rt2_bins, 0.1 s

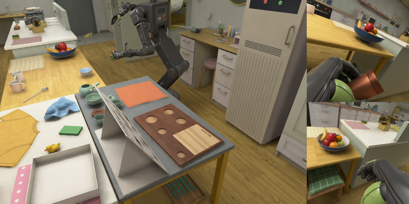R 472 69 1023, -1 41 -91, 95 27 12, 75, tips 15 2 125, 21 93 126, 4 92 125, -13 93 121, -26 90 109. L 371 240 747, 80 -40 -45, -50 -86 -13, 45, tips 15 -15 124, 21 -75 125, 5 -75 125, -13 -69 121, -28 -71 109. Base. Camera -1193 1696 1444, 51 -69 -52, -81 -58 -3

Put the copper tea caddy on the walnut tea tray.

0 130 130 126 129 133 115 53 128 128 128 128 128 128 128 128 128 128 128 128 128 128 128 139 119 141 127 118 121 176 128 128 128 128 128 128 128 128 128 128 128 128 128 128 128 128 128 128
